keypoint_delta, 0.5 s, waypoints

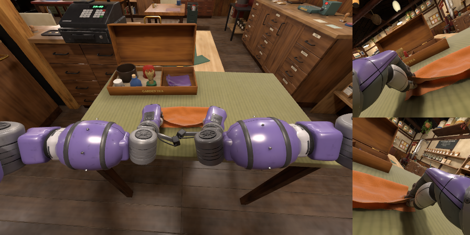R 131 412 354, 10 86 50, 41 -50 76, 0, tips 13 39 125, 23 48 125, 6 50 125, -10 42 57. L -67 412 365, 7 85 51, 12 50 -85, 0, tips 15 -39 125, 24 -49 125, 6 -48 125, -10 -42 57. Base. Head 3 48. Camera 435, 0 74 67, 100 0 0

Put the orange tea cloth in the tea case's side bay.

R498500500495509487510490514t502491499i500516500m500514501r500499510 L502499502499511482493492514t500509499i500486500m501484501r500502509 B500500500
